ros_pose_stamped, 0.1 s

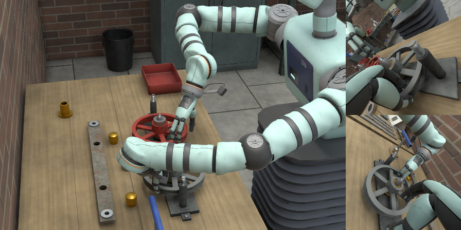R 465 30 112, 0 0 -100, 74 67 0, 58, tips 12 5 104, 18 75 106, 3 75 105. L 569 176 43, -1 0 -100, 62 78 0, 9, tips 13 -29 104, 17 -50 106, 1 -51 106. Base. Camera 760 1247 970, -18 -83 -53, -98 21 0
right_pose: {position: {x: 0.4654, y: 0.0298, z: 0.1125}, orientation: {x: 0.406, y: 0.914, z: -0.001, w: 0.000}}
right_gripper: {position: 0.0575}
right_thumb: {thumb_x: 0.0124, thumb_y: 0.0047, thumb_z: 0.1044}
right_index: {index_x: 0.0181, index_y: 0.0750, index_z: 0.1057}
right_middle: {middle_x: 0.0031, middle_y: 0.0748, middle_z: 0.1051}
left_pose: {position: {x: 0.5686, y: 0.1763, z: 0.0427}, orientation: {x: -0.330, y: -0.944, z: 0.001, w: 0.004}}
left_gripper: {position: 0.0089}
left_thumb: {thumb_x: 0.0127, thumb_y: -0.0288, thumb_z: 0.1044}
left_index: {index_x: 0.0174, index_y: -0.0499, index_z: 0.1059}
left_middle: {middle_x: 0.0014, middle_y: -0.0508, middle_z: 0.1060}
base: {forward: 0.0000, left: 0.0000, turn_left: 0.000}

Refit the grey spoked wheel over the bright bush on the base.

right_pose: {position: {x: 0.4823, y: -0.0169, z: 0.1299}, orientation: {x: 0.525, y: 0.851, z: -0.001, w: 0.000}}
right_gripper: {position: 0.0650}
right_thumb: {thumb_x: 0.0125, thumb_y: 0.0004, thumb_z: 0.1043}
right_index: {index_x: 0.0181, index_y: 0.0772, index_z: 0.1055}
right_middle: {middle_x: 0.0031, middle_y: 0.0785, middle_z: 0.1050}
left_pose: {position: {x: 0.5685, y: 0.1763, z: 0.0558}, orientation: {x: -0.334, y: -0.942, z: -0.003, w: 0.000}}
left_gripper: {position: 0.0109}
left_thumb: {thumb_x: 0.0127, thumb_y: -0.0278, thumb_z: 0.1034}
left_index: {index_x: 0.0174, index_y: -0.0519, index_z: 0.1059}
left_middle: {middle_x: 0.0014, middle_y: -0.0528, middle_z: 0.1060}
base: {forward: 0.0001, left: 0.0001, turn_left: 0.000}
